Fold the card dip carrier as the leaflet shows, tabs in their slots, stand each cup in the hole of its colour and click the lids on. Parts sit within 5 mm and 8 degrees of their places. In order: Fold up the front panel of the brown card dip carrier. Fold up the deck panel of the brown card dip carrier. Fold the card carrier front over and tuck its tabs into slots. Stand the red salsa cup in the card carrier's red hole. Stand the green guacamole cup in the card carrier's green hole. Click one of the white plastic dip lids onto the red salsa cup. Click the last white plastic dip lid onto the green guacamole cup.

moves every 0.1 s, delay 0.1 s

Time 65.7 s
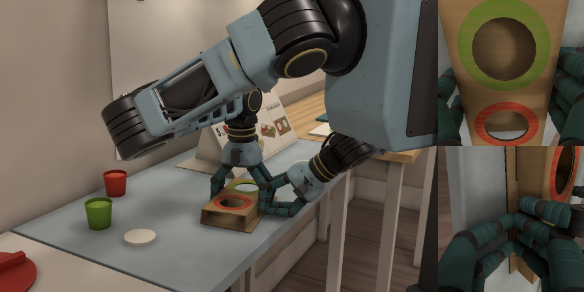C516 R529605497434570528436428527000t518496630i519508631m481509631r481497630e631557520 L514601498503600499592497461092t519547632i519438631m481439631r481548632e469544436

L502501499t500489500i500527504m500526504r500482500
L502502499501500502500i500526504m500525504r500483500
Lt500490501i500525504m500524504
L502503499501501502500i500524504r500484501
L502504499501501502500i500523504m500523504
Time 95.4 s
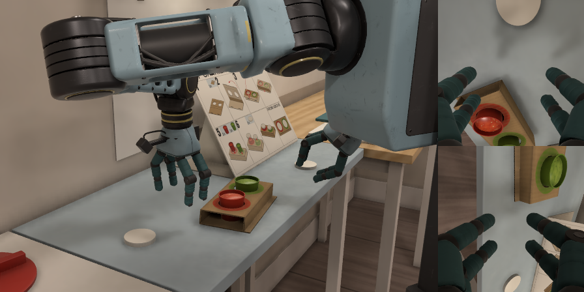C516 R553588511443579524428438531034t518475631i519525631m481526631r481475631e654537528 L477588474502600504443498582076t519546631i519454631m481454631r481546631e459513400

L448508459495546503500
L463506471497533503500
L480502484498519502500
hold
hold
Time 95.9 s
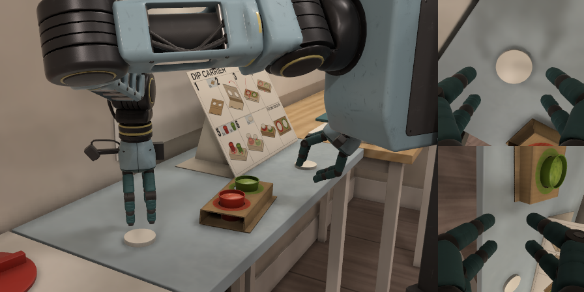C516 R553588511443579524428438531034t518475631i519525631m481526631r481475631e654537528 L463590463501600499482501598076t519546631i519454631m481454631r481546631e461508391

hold
hold
L501509501
L501518502
L501525503
L501526502t500498500i500502500m500501500r500499500
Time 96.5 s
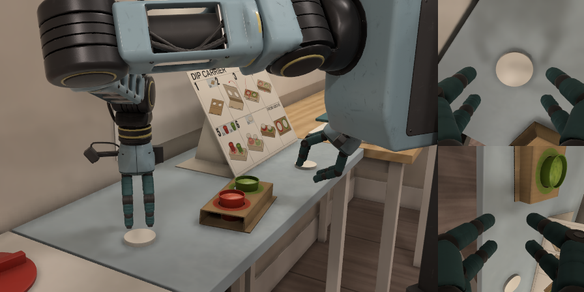C516 R553588511443579524428438531034t518475631i519525631m481526631r481475631e654537528 L462594463500600499483501598076t519546631i519454631m481454631r481546631e461510393

L501524501t500499500i500501500m500501500r500500499
L501521500
L501518500t500496500i500506500m500506500r500495500
L501515499t500499500i500501500m500501500r500499500
L501510500t500495500i500506500m500506500r500493500
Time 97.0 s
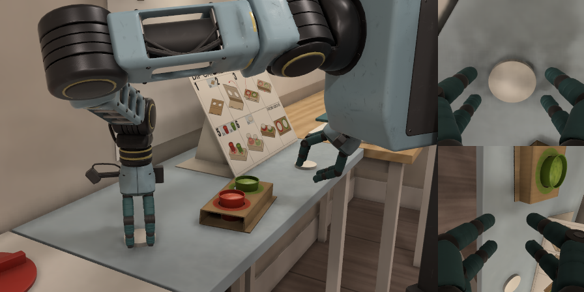C516 R553588511443579524428438531034t518475631i519525631m481526631r481475631e654537528 L462604464500600499483501598070t519544631i519457631m481457631r481544631e460513397

Lt500499500i500499500m500499500r500499500
Lt500494500i500506500m500505500r500494500
Lt500487500i500512500m500512500r500487500
hold
Lt500488500i500512500m500512500r500488500
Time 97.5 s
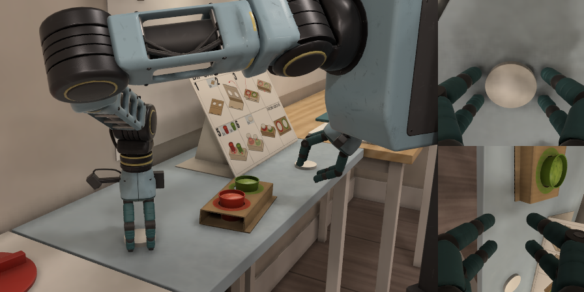C516 R553588511443579524428438531034t518475631i519525631m481526631r481475631e654537528 L462605464500600500483500598056t519536631i519464631m481463631r481537631e460513397

Lt500489500i500512500m500512500r500488500
Lt500499500i500503500m500503500r500497500
Lt500498499i500505499m500504499r500496499
hold
hold
Lt500498500
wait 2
L502491499
L505479501
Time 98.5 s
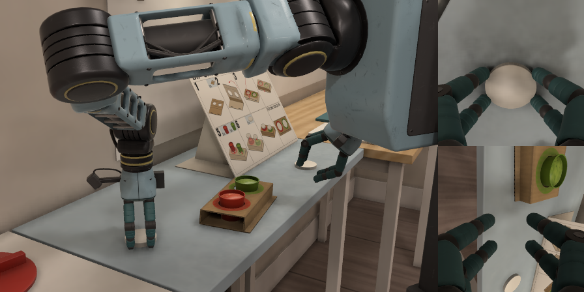C516 R553588511443579524428438531034t518475631i519525631m481526631r481475631e654537528 L462605464500600499483501598046t519531631i519469631m481468631r481532630e460513397

L510462504i500504499r500496500
L518452508500501500500
L527454512500505500500
L536463516500510500500
L544477521500516500500
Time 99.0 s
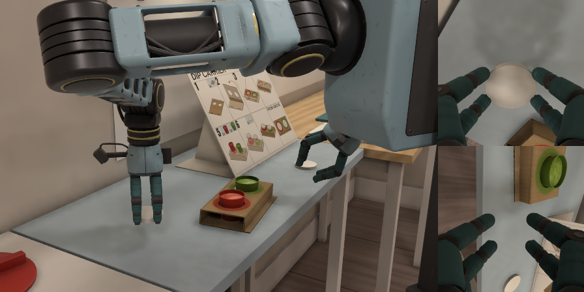C516 R553588511443579524428438531034t518475631i519525631m481526631r481475631e654537528 L468590467500600500485500599046t519531631i519469631m481468631r481532631e460511396

L550487525500520499500
L554494526500523499500e493520542
L557497526500524499500e495520549
L557498527500524500500
L557500526500524500500
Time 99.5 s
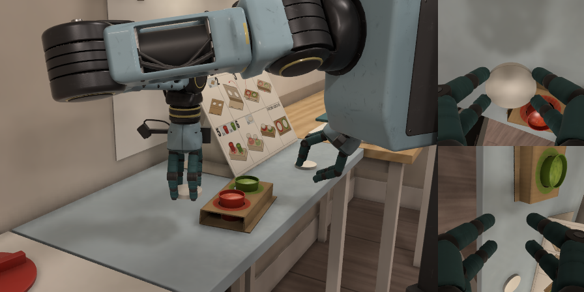C516 R553588511443579524428438531034t518475631i519525631m481526631r481475631e654537528 L489585478500600499515501599046t519531631i519469631m481468631r481532631e457519412

L553504525500520500500
L546508522501515500500
L532507514
hold
hold
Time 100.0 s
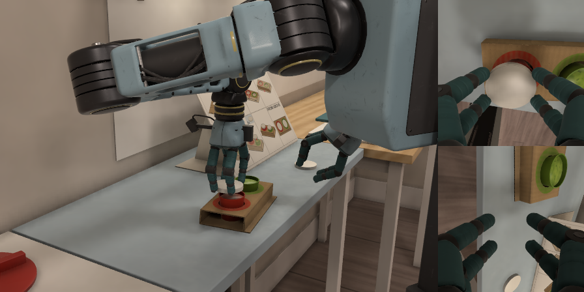C516 R553588512443579524428438531034t518475631i519525631m481526631r481475631e654537528 L507587487499600499537501593046t519531631i519469631m481468631r481532631e459526429

L502500500500501499500
hold
hold
hold
L499504500
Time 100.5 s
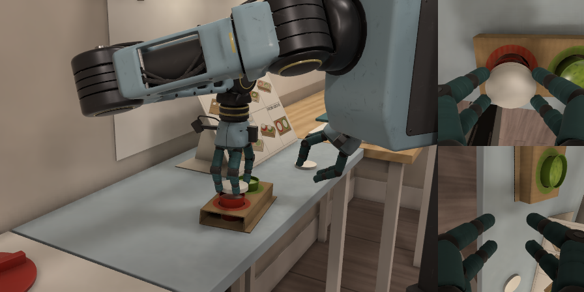C516 R553588511443579524428438531034t518475631i519525631m481526631r481475631e654537528 L508588488500600499538501592046t519531631i519469631m481468631r481532631e459526430

L497509500
L497512500
L498512500
L500511500
L501510499
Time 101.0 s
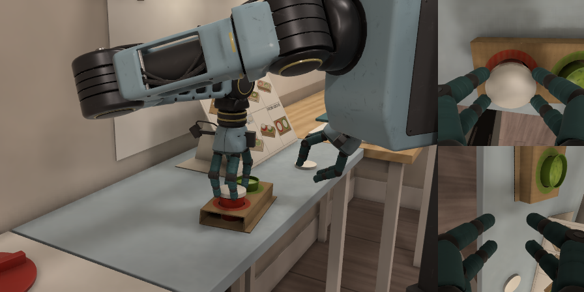C516 R553588511443579524428438531034t518475631i519525631m481526631r481475631e654537528 L507591488500600499538501592046t519531631i519469631m481468631r481532631e459528429

hold
hold
hold
hold
Lt500492498i500512498m500511498r500488498
L501503499t500485496i500523494m500523494r500477494
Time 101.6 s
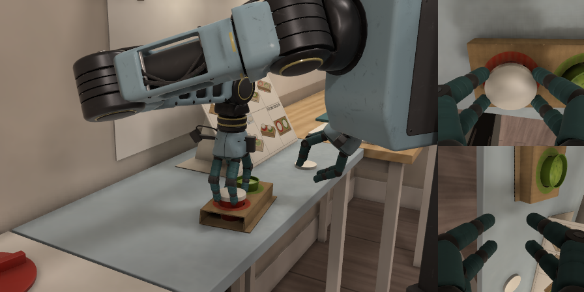C516 R553588511443579524428438531034t518475631i519525631m481526631r481475631e654537528 L507593488500600499538501592045t519530631i519469630m481468631r481532631e460528429

L501505499t500479494i500532490m500532490r500468489
L501508499i500532489m500532489r500468489
L501510499
L501512499
hold
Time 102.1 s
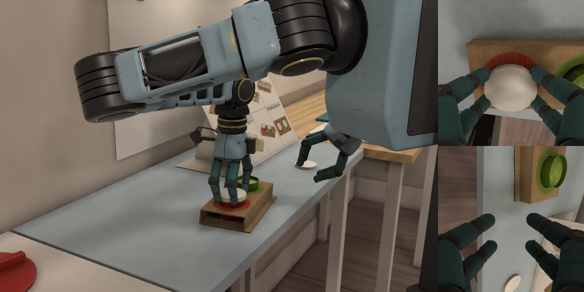C516 R553588511443578524428438531034t518475631i519525631m481526631r481475631e654537528 L507594488500600499538501592041t520528630i519471630m481469630r481530630e460528430

hold
L500505499
L500500499
L500495499
L501490499
L501485499
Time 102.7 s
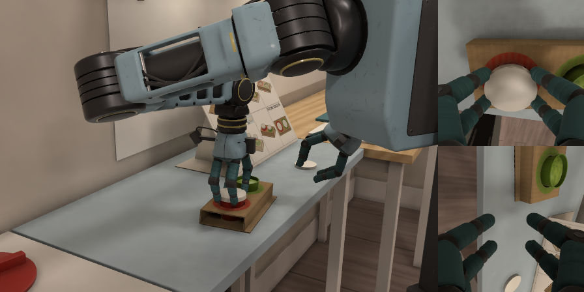C516 R553588512443579524428438531034t518475631i519525631m481526631r481475631e654537528 L507593488500600499538501592041t520528630i519471630m481469630r481530630e460528430

L501483498
L501488498
hold
L501497500
hold
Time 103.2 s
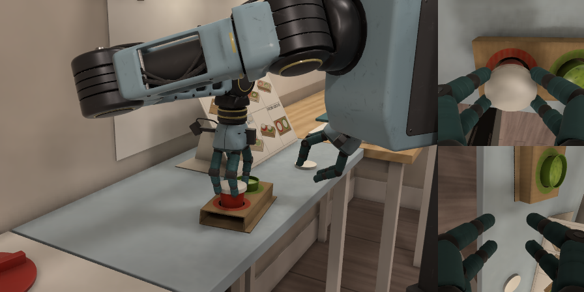C516 R553588511443579524428438531034t518475631i519525631m481526631r481475631e654537528 L507589488500600499538501592041t520528630i519471630m481469630r481530630e459527429

hold
hold
L500504499
L500509499
L500511499
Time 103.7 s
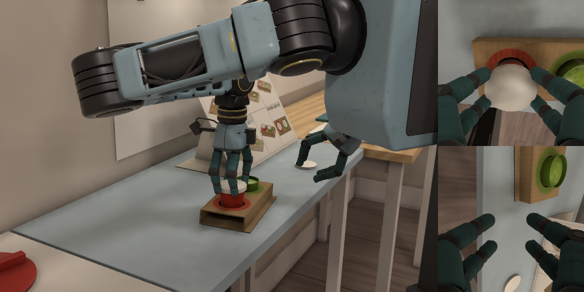C516 R553588511443579524428438531034t518475631i519525631m481526631r481475631e654537528 L507590488500600499538501592041t520528630i519471630m481469630r481530630e459527429

L501510499
L501508499
L501506499t499486496i500524493m500524493r500476493
L501504499t500495499i500508498m500508498r500492498
Lt500501500i500499500m500499500r500501500
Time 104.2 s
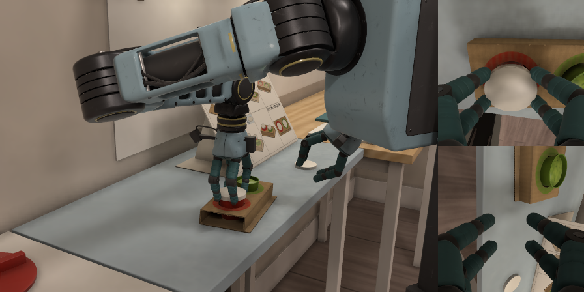C516 R553588511443579524428438531034t518475631i519525631m481526631r481475631e654537528 L507593488500600499538501592042t520528630i519470630m481469630r481531630e460528429

Lt500503500i500497500m500497500r500503500
Lt500505500i500496500m500495500r500505500
Lt499513500i500488500m500488500r500512500
Lt499513501m500488500r500512500
Lt499508501i500492501m500493501r500507501
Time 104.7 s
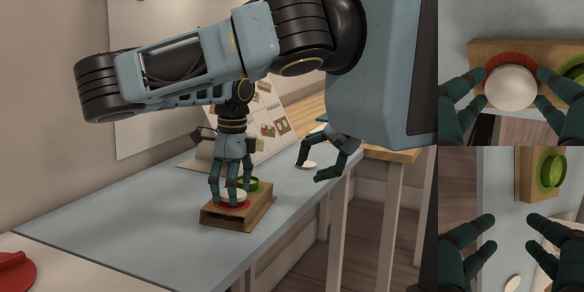C516 R553588511443579524428438531034t518475631i519525631m481526631r481475631e654537528 L507594488500600499538501592064t519541630i519460630m481459631r481541631e460528429

Lm500498501
Lm500501500
L500498499t500503500i500497500m500498500r500502500
L500489499
L500479499
L501466499
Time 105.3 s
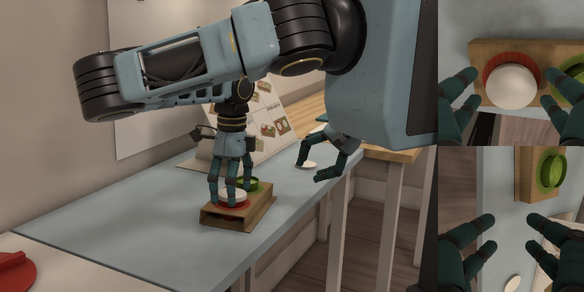C516 R553588511443579524428438531034t518475631i519525631m481526631r481475631e654537528 L507591488500600499538501592075t519546631i519455631m481455631r481545631e459527429

L501459499r500501500
L501467499
hold
hold
hold
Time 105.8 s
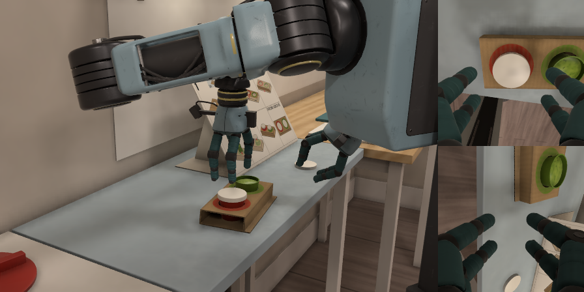C516 R553588511443579524428438531034t518475631i519525631m481526631r481475631e654537528 L507580488500600500538500592075t519546631i519454631m481454631r481546631e458524429

hold
R504497519496505495500t500494500i500506500m500505500r500494500 L481497490502500504500
R507495539492510490500t500482500i500518500m500517500r500482500 L461495481505500508500
R508492555489515486500t500480500i500520500m500520500r500480500 L445494473507500510500
R509491558488516485500 L440494470507500511500
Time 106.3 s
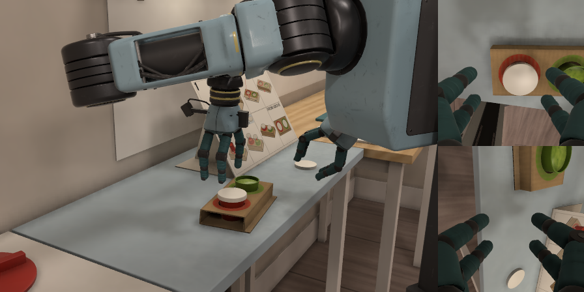C516 R555587522452585523426447541062t518460631i519538632m481538632r481462632e654533530 L497579484494600504538499593075t519546631i519454631m481454631r481546631e457520419

R508490556488515485500r500492499 L442494471507500511500
R508491553489514486500 L448494474506500510500
R507492542491511490500 L463496481504500507500
R505495525494507494500i500501500 L480497489
R503497511
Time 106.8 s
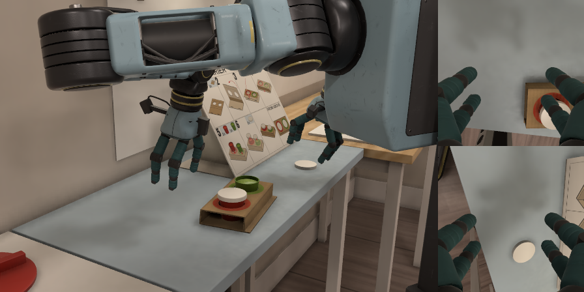C516 R557584541472594517428468561076t518454631i519546631m481546631r481454631e649528534 L478577474482598511538496592075t519546631i519454631m481454631r481546631e459511398

L499499498
hold
hold
R501500499
hold
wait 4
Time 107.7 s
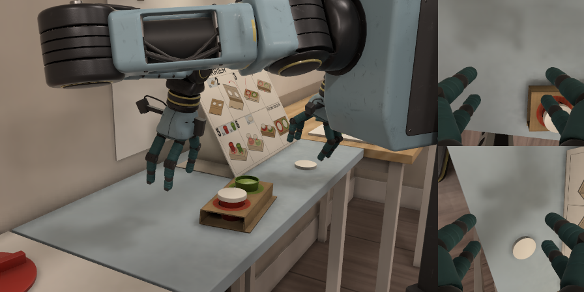C516 R558584542473595517428469562076t518454631i519546631m481546631r481454631e649528534 L477577474482598511538497592075t519546631i519454631m481454631r481546631e459511398

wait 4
R504504518496510496500
R507508537491520492500
R509511552488527489500 L501499500
R509512557487530488500
R510512558487530487500
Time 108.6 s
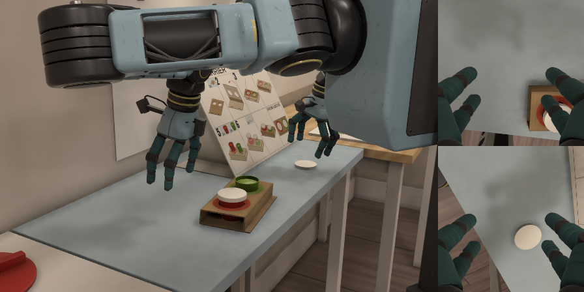C516 R560588556487599510444484581076t518454631i519546631m481546631r481454631e642528535 L477577474482598511538497592075t519546631i519454631m481454631r481546631e459511398

R510511555487529488500
R508507538491521491500
R505503520
hold
hold
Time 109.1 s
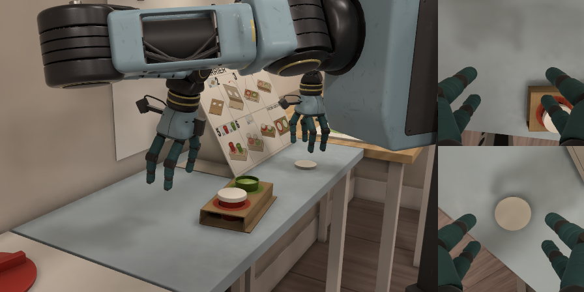C516 R562591571501600499467501594076t518454631i519546631m481546631r481454631e630528536 L477577474482598511538497592075t519546631i519454631m481454631r481546631e459511398

hold
hold
R499509500
R498519499
R498525499
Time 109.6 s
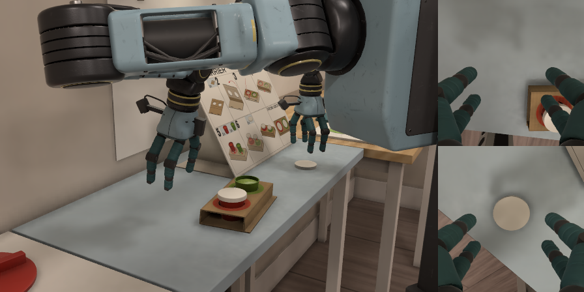C516 R562593571501600500467500594076t518454631i519546631m481546631r481454631e629529536 L477577474482598511538497592075t519546631i519454631m481454631r481546631e459511398

R499526499t500501500i500499500r500501500
R500524499m500499500
R501522499t500503500i500497500m500497500r500503500
R501519499t500504500i500495500m500495500r500506500
R501516499t500502500i500498500m500497500r500502500e495503499
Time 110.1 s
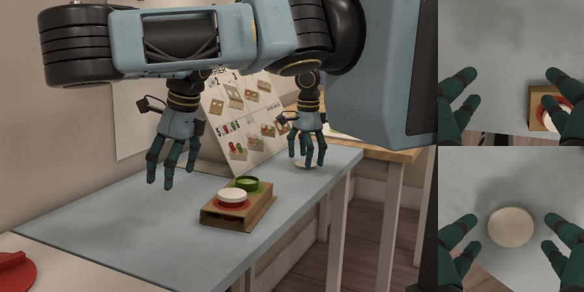C516 R561603571501600500467500594071t518456631i519544631m481544631r481456631e627533535 L477577474482598511538497592075t519546631i519454631m481454631r481546631e459511398

Rt500503500i500495500m500496500r500505500
Rt501500500i500501500m500500499r500499500
Ri500501500m500501500
R501502500t500506500i500494500m500495500r500506500 L501500500
Rt500512500i500488500m500488500r500512500
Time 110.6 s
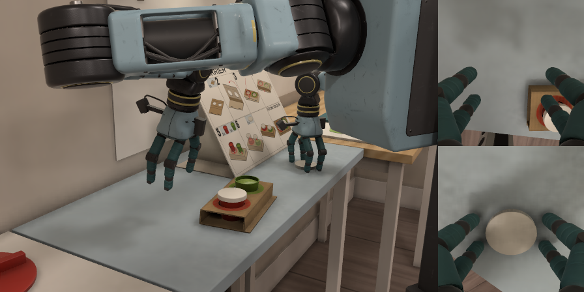C516 R561605571500600500467500594068t519458631i519542631m481542631r481459631e626533535 L477577474482598511538497592075t519546631i519454631m481454631r481546631e459511398

Rr500512500
Rt500512500i500488500m500488500r500512500
Rt500512500i500488500m500488500r500511500 L501499500500500501500
Rt500501500i500498500m500498500r500502500
Rt500501499i500496499m500495499r500504499
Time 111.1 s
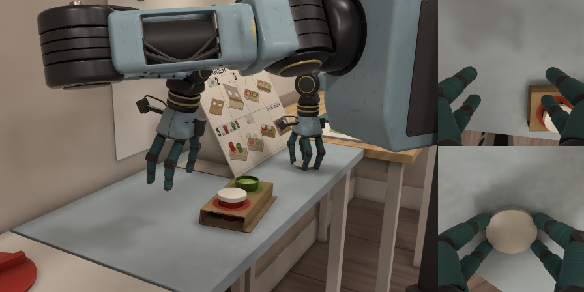C516 R561605571500600500467500594046t519470632i519532632m481532632r481469632e626533535 L477577474481598511538497592075t519546631i519454631m481454631r481546631e459511398

hold
Ri500497499
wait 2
R501491498
R499478496
R495461491
R490452483
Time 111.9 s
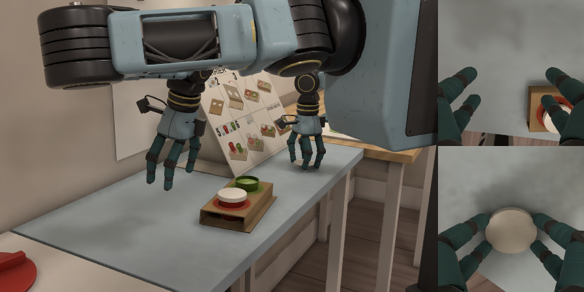C516 R560601571501600500467500594047t519469631i519532631m481532631r481469631e627531535 L477577474481598511538497592075t519546631i519454631m481454631r481546631e459511398

R483454475500497500500
R477463467500494500500
R470477459499491500500
R466488452499488500500e478498499
R462495448499486500500e473500497
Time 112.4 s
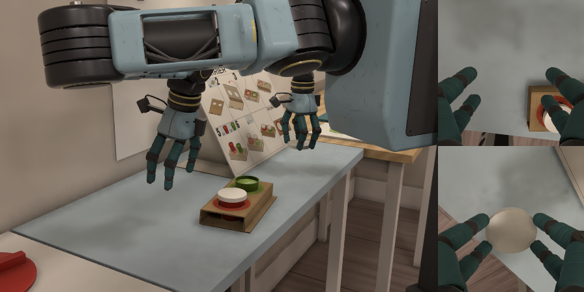C516 R552586559500600501460499592047t519469631i519532631m481532631r481469631e624528536 L477577474481598511538497592075t519546631i519454631m481454631r481546631e459511398

R462497447500485500500e469501496
R462498447500485500500e466502494
R462499446500485500500
R461499446499485500500
R461499446499486500500
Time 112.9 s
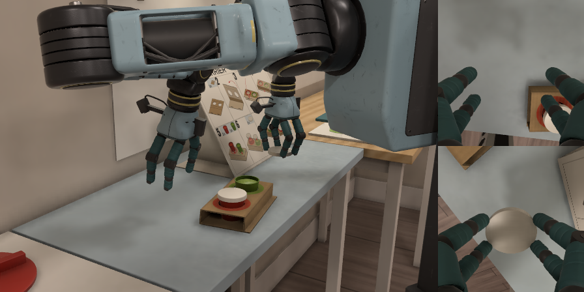C516 R536585537501600501442500581047t519469631i519532631m481532631r481469631e611528533 L477577474481598511538497592075t519546631i519454631m481454631r481546631e459511398

R462499446500486501500
R462500447500486501500
R465504451500488501500
R470508457500491501500
R481507471
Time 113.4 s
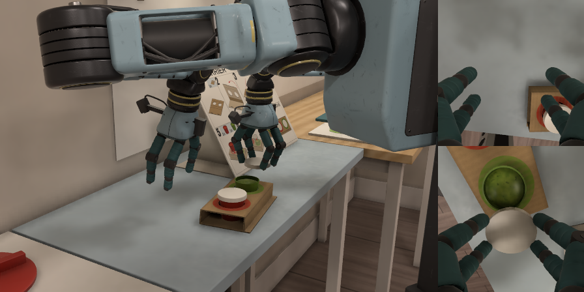C516 R520586515501600501427500569047t519469631i519532631m481532631r481469631e595530525 L477577474481598511538497592075t519546631i519454631m481454631r481546631e459511398

R491504485500497501500
hold
hold
hold
hold
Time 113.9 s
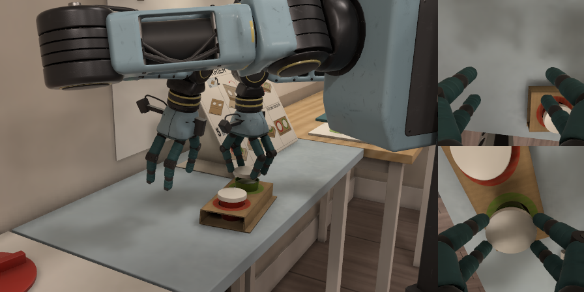C516 R517588510500600501425500566047t519469631i519532631m481532631r481469631e592531523 L477577474481598511538497592075t519546631i519454631m481454631r481546631e459511398

hold
hold
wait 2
R502504500
R502509500
R502511500e499501499
